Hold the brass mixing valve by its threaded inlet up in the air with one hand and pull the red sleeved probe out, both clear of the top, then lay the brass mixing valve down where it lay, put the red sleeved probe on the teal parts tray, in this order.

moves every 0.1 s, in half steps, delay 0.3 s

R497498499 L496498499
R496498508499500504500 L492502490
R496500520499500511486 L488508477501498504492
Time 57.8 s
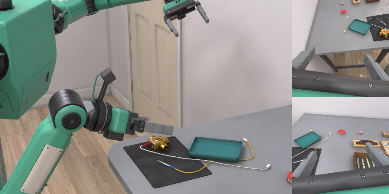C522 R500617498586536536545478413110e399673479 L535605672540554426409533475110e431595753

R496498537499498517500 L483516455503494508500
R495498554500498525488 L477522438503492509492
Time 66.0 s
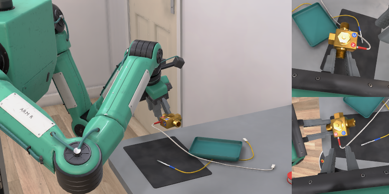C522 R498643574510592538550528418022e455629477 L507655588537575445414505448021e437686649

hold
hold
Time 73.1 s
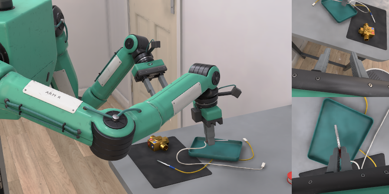C522 R539670575510599503528499404004e471624505 L505653632538564433414499449045e423687680

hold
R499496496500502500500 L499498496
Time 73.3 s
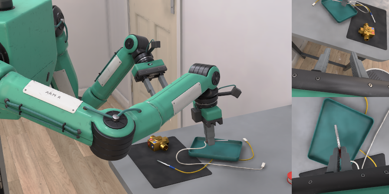C522 R539670575510599503528500404004e471624505 L505653632538564434414499449045e423687680

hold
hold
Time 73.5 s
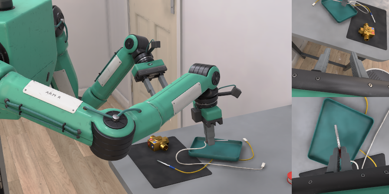C522 R539670575510599503528500404004e471624505 L505653631538564434414499449045e423687680

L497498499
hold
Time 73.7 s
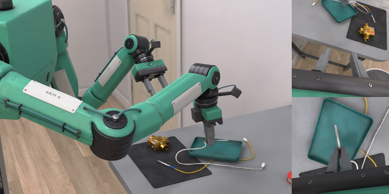C522 R539670575510599502528500404004e471624505 L505653631538564433414499449045e423687679

hold
hold
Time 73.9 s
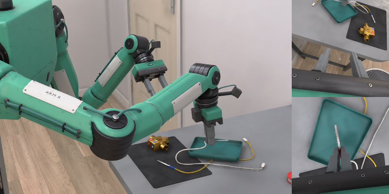C522 R539670575510599502527500404004e471624505 L505653631538564433414499449045e423687679

hold
hold
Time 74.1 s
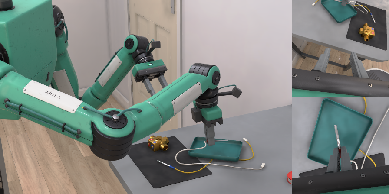C522 R539670575510599502527500404004e471624505 L505653631538564433414499449045e423687679

hold
hold
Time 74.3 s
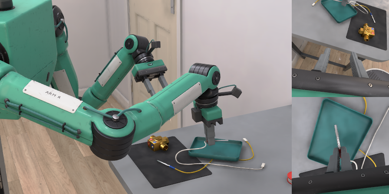C522 R539670575510599502527500404004e471624505 L505653631538564433414499449045e423687679

hold
hold
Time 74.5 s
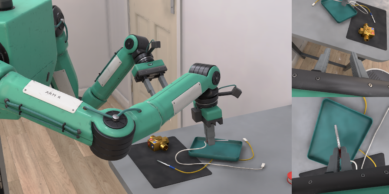C522 R539670575510599502527500404004e471624505 L505653631538564433414499449045e423687679

hold
R497510503
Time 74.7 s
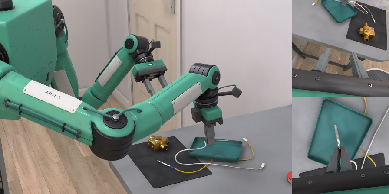C522 R539670575510599502527500404004e471624505 L505653631538564433414499449045e423687679

R498524507500498500500
R500528506
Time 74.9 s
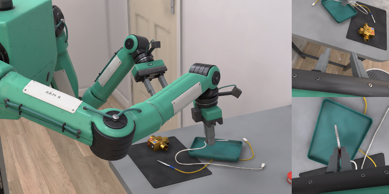C522 R539670575510599502527500404004e471624505 L505653631538564433414499449045e423687679

R499522503
R497512499
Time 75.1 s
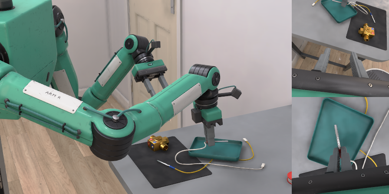C522 R539673576510599502528500404004e471625506 L505653631538564433414499449045e423687679

hold
hold
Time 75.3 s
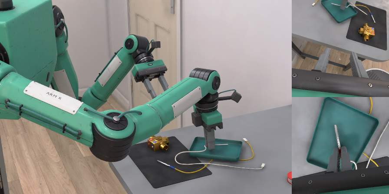C522 R539675576510599502528500404004e471626506 L505653631538564433414499449045e423687679

hold
R497498499502500499516
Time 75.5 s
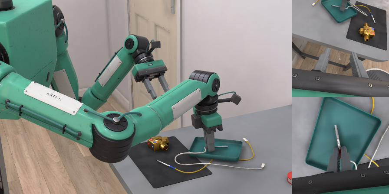C522 R539676576510599502528499404004e471627506 L505653631538564433414499449045e423687679

hold
hold
hold
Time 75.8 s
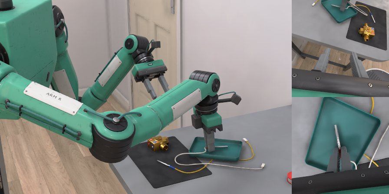C522 R539676576510599503528500404004e470627506 L505653631538564433414499449045e423687679

R498492501
R496474499
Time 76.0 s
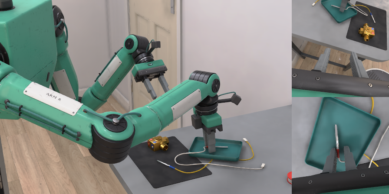C522 R539676576510599503528500404020e470627506 L505653631538564433414499449045e423687679

R496450499
R495426497
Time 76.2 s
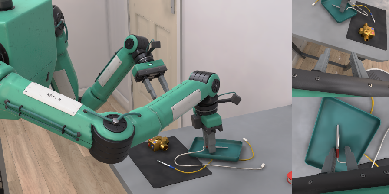C522 R539676576510599503528500404020e470627506 L505653631538564433414499449045e423687679

R493408498e513464500
R491394497e513460500
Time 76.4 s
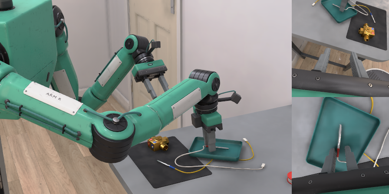C522 R539673576510599503528500404020e471625505 L505653631538564433414499449045e423687679

R491392497
R491402497
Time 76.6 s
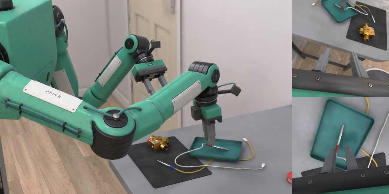C522 R539664576510599503528500404020e472621505 L505653631538564433414499449045e423687679

R491418499e511442496
R493440498e509446495
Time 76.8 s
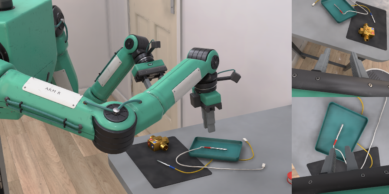C522 R538653576510599503528500404020e473616504 L505653631538564433414499449045e423687679

R497462497e506464498
R497484497
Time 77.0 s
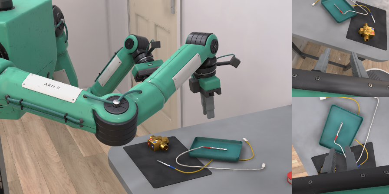C522 R537643576510599503528500404020e475610504 L505653631538564433414499449045e423687679

hold
hold
